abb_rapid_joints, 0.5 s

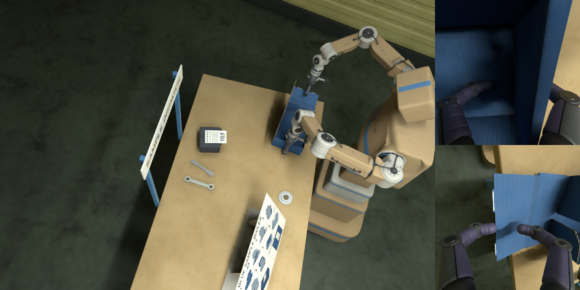R joints 99 38 -118 85 -53 20 51, 444 -256 828, 0 31 -95, 1 95 31, 31, tips 0 -25 131, 0 22 131. L joints 94 0 -114 65 -70 10 67, 443 116 802, 0 4 -100, 0 100 4, 45, tips 0 33 130, 0 -29 130. Torso joints 462. Base. Camera 556 1094 2525, 13 -43 -89, -92 -38 6
T_ROB_R: MoveAbsJ [99.3,38.2,-117.9,85.2,-53.5,19.6,50.8], vmax, fine, tool0;
T_ROB_R: g_MoveTo 30.8;
T_ROB_R: Set_thumb [0.0,-25.0,130.7];
T_ROB_R: Set_index [0.0,22.5,131.5];
T_ROB_L: MoveAbsJ [93.6,-0.1,-114.2,65.4,-70.5,10.4,67.0], vmax, fine, tool0;
T_ROB_L: g_MoveTo 45.5;
T_ROB_L: Set_thumb [0.0,32.6,130.1];
T_ROB_L: Set_index [0.0,-29.5,129.6];
Set_torso [461.8];
Set_base [0.0,0.0,0.0];

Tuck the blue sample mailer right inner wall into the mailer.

T_ROB_R: MoveAbsJ [97.2,48.1,-112.4,89.7,-45.8,24.9,46.9], vmax, fine, tool0;
T_ROB_R: g_MoveTo 25.1;
T_ROB_R: Set_thumb [0.0,-19.1,129.1];
T_ROB_R: Set_index [0.0,22.3,130.7];
T_ROB_L: MoveAbsJ [92.9,-1.0,-115.1,64.0,-70.4,10.4,66.7], vmax, fine, tool0;
T_ROB_L: g_MoveTo 62.1;
T_ROB_L: Set_thumb [0.0,32.5,130.1];
T_ROB_L: Set_index [0.0,-46.2,136.7];
Set_base [0.0,0.1,0.0];
